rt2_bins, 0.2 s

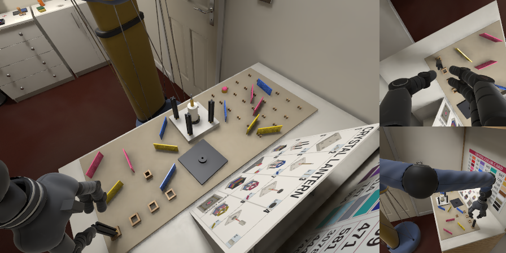R 709 -762 1056, -7 4 -100, -66 75 8, 27, tips 0 -25 176, 15 24 178, -15 24 178. Base. Camera 952 -676 1472, -41 45 -79, 80 60 -7

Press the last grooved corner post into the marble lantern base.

0 128 124 122 128 128 128 210 128 128 128 128 128 128 128 128 128 128 128 128
